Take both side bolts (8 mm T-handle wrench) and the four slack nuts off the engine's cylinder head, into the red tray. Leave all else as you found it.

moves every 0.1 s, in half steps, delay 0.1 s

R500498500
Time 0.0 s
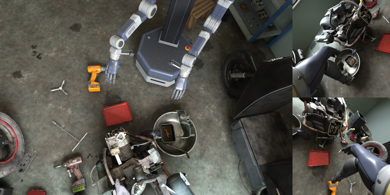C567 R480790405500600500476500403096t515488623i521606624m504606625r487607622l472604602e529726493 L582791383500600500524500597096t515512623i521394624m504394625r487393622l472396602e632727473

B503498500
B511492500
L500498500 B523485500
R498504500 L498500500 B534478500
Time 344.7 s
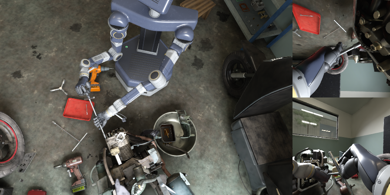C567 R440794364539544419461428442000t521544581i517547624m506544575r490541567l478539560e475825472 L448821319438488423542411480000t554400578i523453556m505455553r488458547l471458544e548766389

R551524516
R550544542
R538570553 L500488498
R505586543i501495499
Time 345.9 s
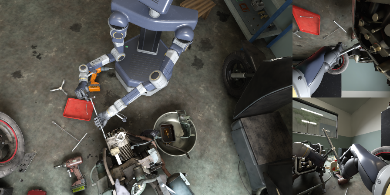C567 R433817368539543419461428443000t521544581i518545624m506544575r490541567l478539560e481825472 L449821320437487424541411481000t554400578i522453556m505455553r488458547l471458544e549765389

Ri501493497
hold
Ri501493497
L498488498
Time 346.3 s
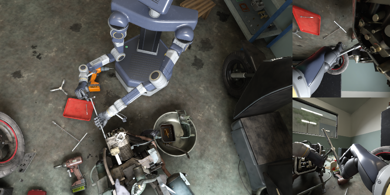C567 R433817368539543419461428443000t521544580i518544623m506544575r490541567l478539560e481825472 L449821320437488424541411480000t554400578i522453556m505455553r488458547l471458544e549765389

hold
Ri501494498
hold
R506498505i501496498
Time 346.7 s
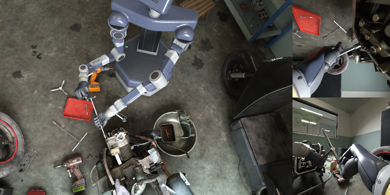C567 R433817368539543419461428443000t521544580i518544623m506544575r490541567l478539560e481825472 L449821320437488424541411480000t554400578i522453556m505455553r488458547l471458544e549765389

R509500507i500498499
R513500509
R519500510i500497499
R525500513
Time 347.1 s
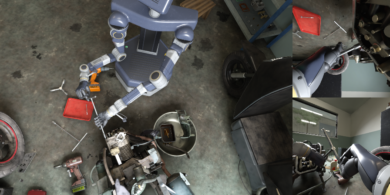C567 R435818369538543418460428443000t521544581i517548624m506544575r490541567l478539560e483825472 L449821320436488424541411480000t554400578i522453556m505455553r488458547l471458544e549765389

R529500513i501494498
R533496512
R535494510i502491497
R531494507i502490496
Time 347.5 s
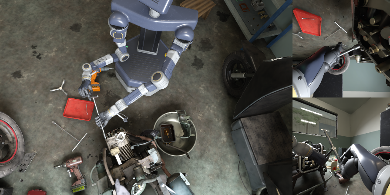C567 R439818372538543418460428443000t521544581i517552626m506544575r490541567l478539560e489825472 L451821321435487425540411480000t554400578i522453556m505455553r488458547l471458544e552765387

R526494505i502489496
R520494502i502487495 Ll499498499
Ri503484494
Ri503483494
